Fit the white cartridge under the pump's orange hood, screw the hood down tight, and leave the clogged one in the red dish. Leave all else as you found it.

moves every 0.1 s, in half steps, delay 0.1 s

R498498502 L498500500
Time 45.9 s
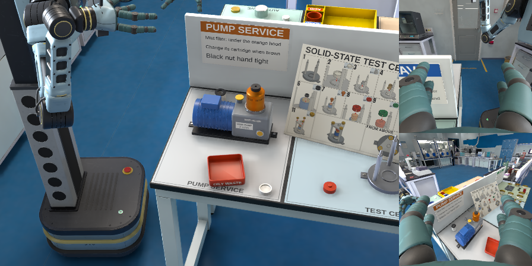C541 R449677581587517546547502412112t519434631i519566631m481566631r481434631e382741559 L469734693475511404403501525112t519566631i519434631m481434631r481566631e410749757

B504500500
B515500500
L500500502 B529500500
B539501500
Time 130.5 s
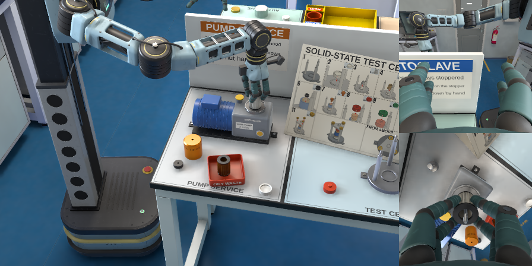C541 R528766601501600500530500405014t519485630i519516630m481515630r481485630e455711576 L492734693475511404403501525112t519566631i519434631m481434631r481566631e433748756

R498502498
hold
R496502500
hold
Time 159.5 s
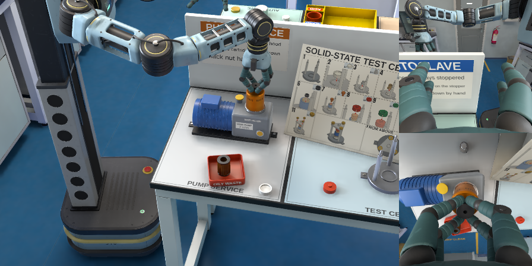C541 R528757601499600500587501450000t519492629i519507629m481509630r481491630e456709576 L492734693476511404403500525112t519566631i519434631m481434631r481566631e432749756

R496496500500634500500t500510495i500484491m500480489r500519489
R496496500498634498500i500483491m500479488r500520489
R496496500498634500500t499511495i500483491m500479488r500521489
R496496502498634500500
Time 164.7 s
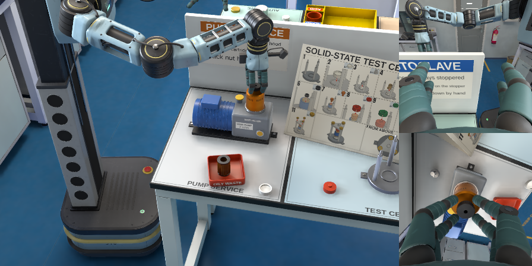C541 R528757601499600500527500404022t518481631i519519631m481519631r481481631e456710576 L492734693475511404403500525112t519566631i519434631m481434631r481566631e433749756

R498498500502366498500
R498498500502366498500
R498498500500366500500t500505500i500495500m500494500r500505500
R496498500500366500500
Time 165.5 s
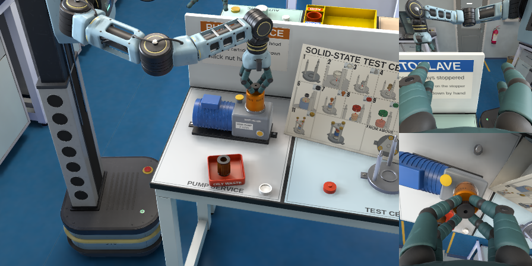C541 R528757601500600500600500509009t518488631i519513631m481512632r481487631e456707575 L492734693475511404403500525112t519566631i519434631m481434631r481566631e433749756

Rt500505498i500492497m500491496r500508497
Rt500509496i500486494m500485493r500513494
Rt500511495i500483492m500482491r500516492
Rr500515493
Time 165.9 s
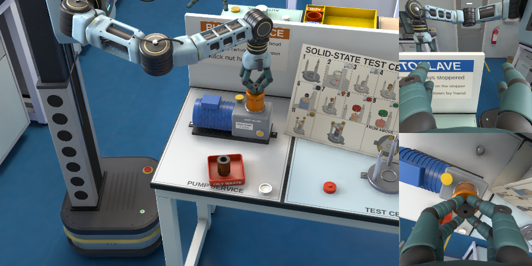C541 R528757601500600500599501512001t519492630i519509630m481508630r481492629e456707575 L492734693475511404403500525112t519566631i519434631m481434631r481566631e432749756

Ri500486493r500513494
R496494500m500485493
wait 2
R496494500500544500500
R496494500500590500500t500509496i500485493m500484492r500514493
R496494500500624500500t500510495i500483491m500482490r500516492
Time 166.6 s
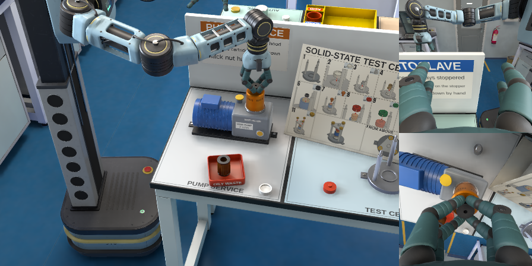C541 R528757601499600500600501498000t519492629i519508630m481508630r481492629e456707575 L492734693475511404403500525112t519566631i519434631m481434631r481566631e432749756

R496494500500632500500t500512495i500481490m500480489r500518491e501512508
R494494501500634498500t499512494i500480489m500479488r500519490
R494494501498634500500
R496494500498634500500i500481490
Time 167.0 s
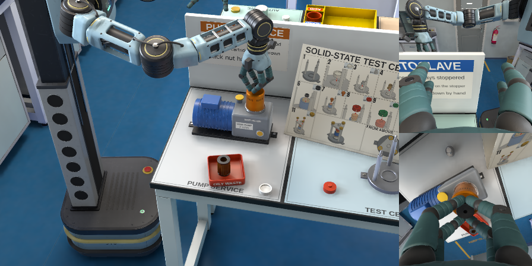C541 R528757601500600500568500427000t519493629i519508629m481507630r481493629e455709575 L493734692475511404403500525112t519566631i519434631m481434631r481566631e432749756

R496494500500634500500i500482490m500480489r500518490
R496494500500634498500m500481489
R496494500500634500500
R496494500498634500500t500511495i500483491r500517491
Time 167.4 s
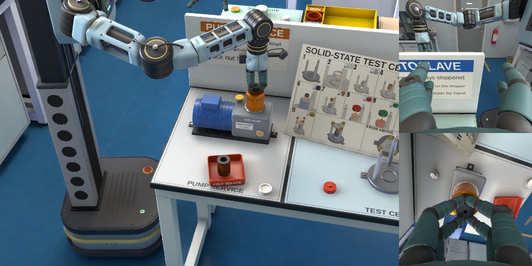C541 R528757601500600501483501401000t519493629i519507629m481507630r481493629e455711576 L492734693475511404403500525112t519566631i519434631m481434631r481566631e432749756

R496494500498634500500
R496494500498634500500e503510512
R496494500498634500500
R496494500500636500500t499510495i500484491m500482490r500516491
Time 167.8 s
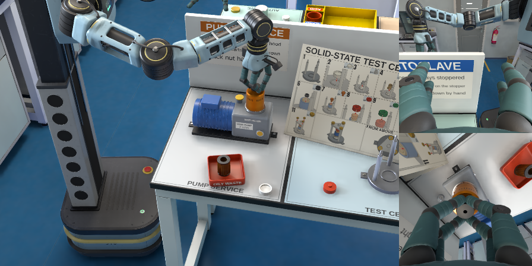C541 R528757601499600500416500445000t519493629i519507629m481507630r481492629e455713577 L492734693475511404403500525112t519566631i519434631m481434631r481566631e432749756

R496494498500636500500m500483491r500516492
R496494498498634500500i500484492r500515492
R496494498498634500500
R496494500498634500500t499509496i500485492e503514516
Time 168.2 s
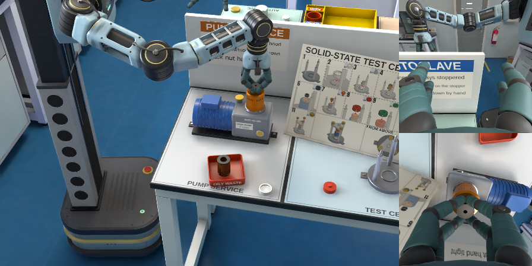C541 R528757601499600500401499514000t519493629i519507630m481507630r481492629e455714577 L492734693475511404403500525112t519566631i519434631m481434631r481566631e432749756

R496496498500634500500
R496494498500634500500
R496494498498634500500i500485493m500484492r500514493
R496494498498634500500t500508496i500486493
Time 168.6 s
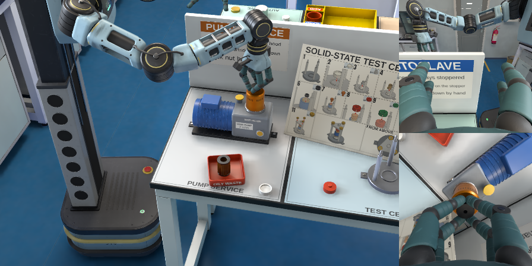C541 R528757601500600500452500588000t519493630i519508630m481507630r481492629e455717579 L492734693475511404403500525112t519566631i519434631m481434631r481566631e432749756

R496496498500634500500m500485492r500513493
R496496498500634500500i500487493r500512494
R496496498500634500500m500486492
R496496500498636500500t499503498i500492496m500492495r500507496
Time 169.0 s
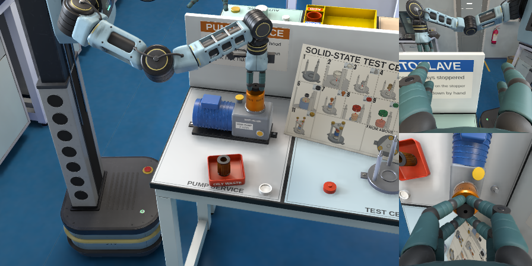C541 R528758601500600500531500595000t519493629i519508630m481507630r481492629e455719581 L492734693475511404403500525112t519566631i519434631m481434631r481566631e432749756

R496494500498628500500t499495500i500503499m500503499r500497500e504512522
R496494498500588500500t499489502i500510501m500510501r500490502
R496496498500544500500t500490501i500511501m500511501r500489502
Rt500492501i500510501m500510501r500489501
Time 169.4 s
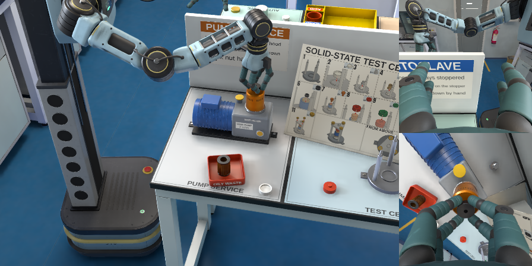C541 R528757601500600500578500563012t518485631i519513630m481514630r481487630e455721583 L492734693475511404403500525112t519566631i519434631m481434631r481566631e432749756

R496500500500504500500t500497500i500505500m500504500r500495500
Ri500501500r500499500
Rt500501500
R498498500500492500500
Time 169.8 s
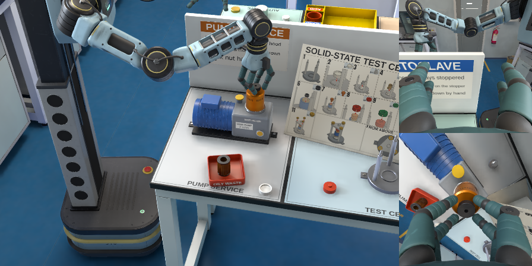C541 R528757601500600500580500560023t519480631i519520631m481520631r481480631e455721583 L492734693475511404403500525112t519566631i519434631m481434631r481566631e433749756

R498498500500454500500
R498498500500410500500
R498498500500380500500
R496498500502370500500
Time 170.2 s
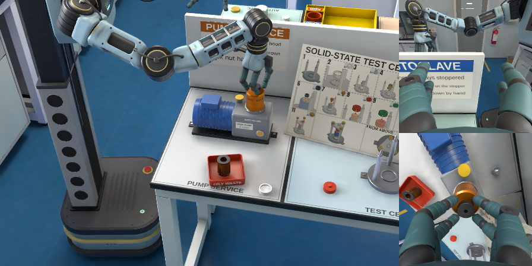C541 R528757601500600500547501588022t519481631i519520631m481520631r481481631e455720582 L492734693475511404403500525112t519566631i519434631m481434631r481566631e432749756

R496500500502366500500
R496500500502366500500
R498498500500366500500
R498498500500366500500
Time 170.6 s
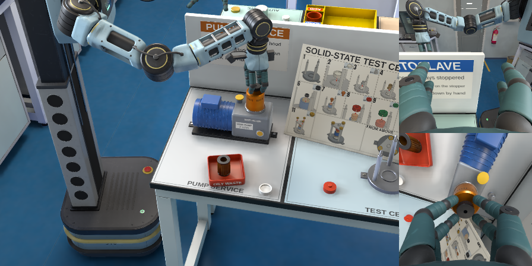C541 R528757601499600500468500595022t519481631i519520631m481520631r481481631e455717580 L492734693475511404403500525112t519566631i519434631m481434631r481566631e432749756

R498498498500366500500
R496498500502366500500
R498498500502366500500e502492500
R498498500502366500500
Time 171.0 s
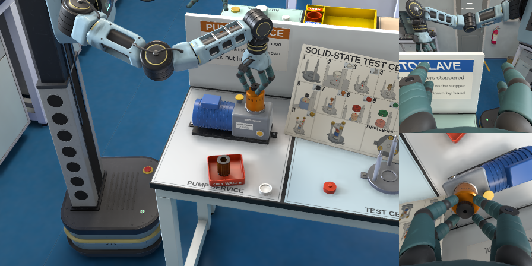C541 R528757601499600500413499550022t519481631i519520631m481520631r481481631e455715578 L492734693475511404403500525112t519566631i519434631m481434631r481566631e432749756

R498498500500366500500
R496498500500366500500
R496498500502366500500
R498498500502366500500
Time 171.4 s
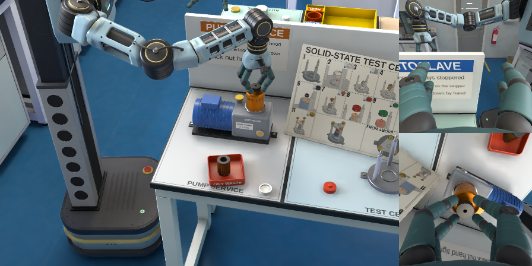C541 R528757601499600500405499470022t519481631i519520631m481520631r481481631e456713578 L492734693475511404403500525112t519566631i519434631m481434631r481566631e432749756

R498500500502366500500
R498500498502366498500
R498498498502366498500
R496498498502366500500
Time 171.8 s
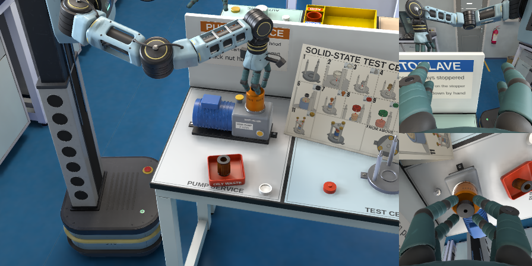C541 R528757601500600500466500406022t519481631i519520631m481520631r481481631e455711576 L492734693475511404403500525112t519566631i519434631m481434631r481566631e432749756

R496498500500366500500
R498498500500366500500
R498498502502366500500
R498500500502368500500e502498504
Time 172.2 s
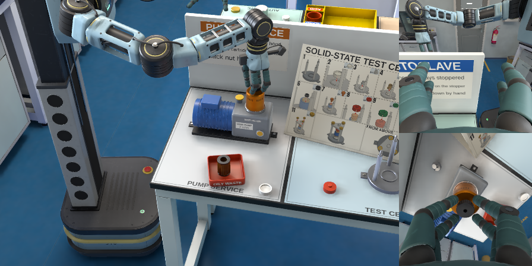C541 R528757601499600500537500407022t519481631i519520631m481520631r481481631e456709576 L492734693475511404403500525112t519566631i519434631m481434631r481566631e432749756

R496498500502368500500
R496498500500366500500t500505500i500496500m500496500r500505500
R498498500500366500500
R498498500500374500500t500505500i500496500m500496500r500505500
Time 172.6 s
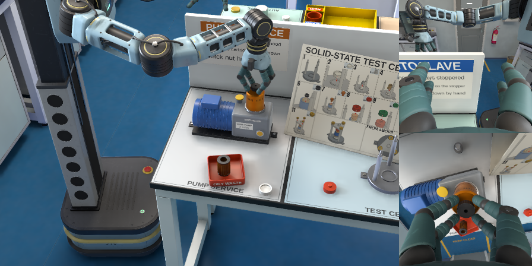C541 R528757601499600500593500463018t519484631i519518631m481518631r481483631e456709575 L492734693475511404403500525112t519566631i519434631m481434631r481566631e432749756

R498500500502412500500t500505500i500496500m500496500r500505500
R498500500502454500500t500504500i500496500m500496500r500505500
Rt500503500i500496500m500496500
Ri500496500m500496500
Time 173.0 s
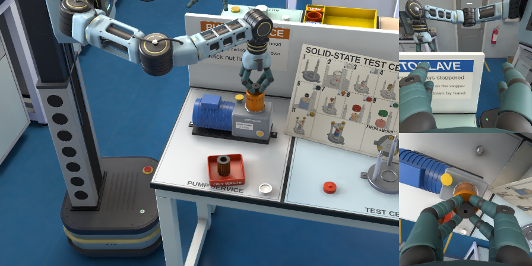C541 R528757601500600500599500512007t519489631i519513631m481513631r481488631e456707575 L492734693475511404403500525112t519566631i519434631m481434631r481566631e432749756

Rt500504498i500495498m500495498r500507497
Rt500508496i500490495m500489495r500513494
Rt500511495i500486493m500485493r500517492
Rm500485493r500516492
R498498498t500510496i500486494m500485493r500517492
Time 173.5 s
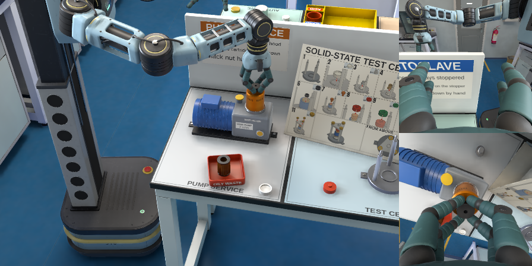C541 R528758601499600500599501512000t519493630i519508629m481509630r481492630e456708575 L492734693475511404403500525112t519566631i519434631m481434631r481566631e433749756

Rt500511495i500484492m500483491r500518490
Rt500512494i500482491m500481490r500520489
hold
Rt499510496i500486493m500484493r500517492
Rt499511495i500484492m500483491r500518490
R498498500500524500500r500519490
R498498500498568500500m500483491r500518491
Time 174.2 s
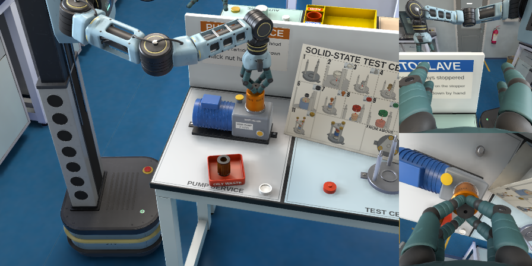C541 R528758601499600500600501509000t519494630i519507629m481508630r481492630e456708575 L492734693476511404403500525112t519566631i519434631m481434631r481566631e432749756

R498498500498608500500t499510495i500486493m500485492r500517491
R498498498500628500500t499509496i500487494m500486493r500516492
R498498498500632498500t499508496i500488494m500487494r500515493
R498498498500634500500r500514493
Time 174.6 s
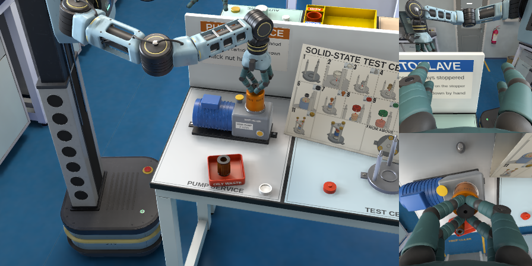C541 R528758601499600500587501450000t519493630i519507629m481508630r481492630e456708576 L492734693475511404403500525112t519566631i519434631m481434631r481566631e432749756

R498498498498634500500t499508497i500489495e503512510
R498498498498636500500m500488494
R498498500498634500500r500514493
R498498500498634500500t499507497i500490496m500489495r500513494
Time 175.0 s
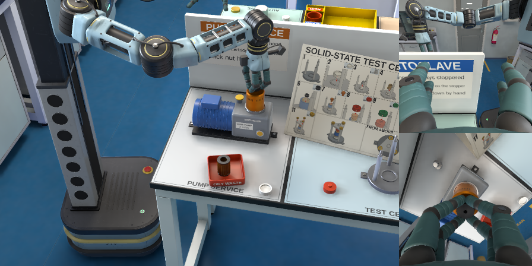C541 R528758601499600500523500403000t519493630i519507629m481509630r481492630e456710576 L492734693476511404403500525112t519566631i519434631m481434631r481566631e433749756

R498498498500634500500i500492496m500490495r500511495
R498498498500636500500t500505498i500493497m500491496r500510496
R498500498498636500500i500494497m500492497r500509496
R498500498498634500500t500504498m500492497
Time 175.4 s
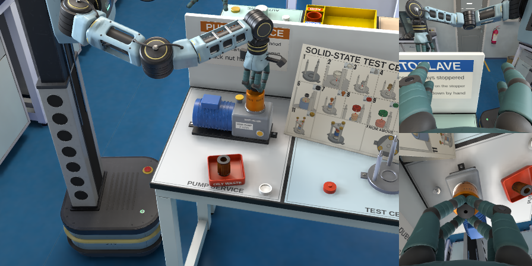C541 R528758601499600500436500424000t519493630i519508630m481510630r481492630e456712577 L492734693475511404403500525112t519566631i519434631m481434631r481566631e433749756

R498500498498634500500i500495497m500493497r500508496
R498498498500634500500i500495498r500508497e501516512
R498498498500634500500i500493497m500492496r500509496
R496500500500634500500t499506497i500490496m500489495r500511495
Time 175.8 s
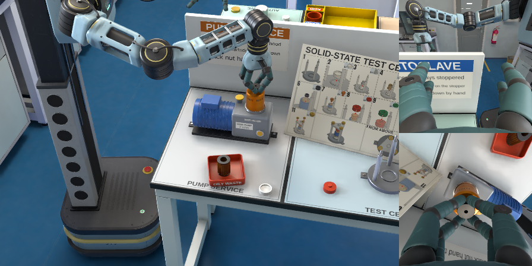C541 R528758601500600500400500495000t519493630i519509630m481510630r481492630e455714578 L492734693476511404403500525112t519566631i519434631m481434631r481566631e433749756

R496500500498634500500t499507497m500488494r500512494
R496498500498634500500i500489495m500487494r500512494
R498498500498634500500t500507497i500489495m500487494r500513494
R498498500500636500500t500508497i500488495
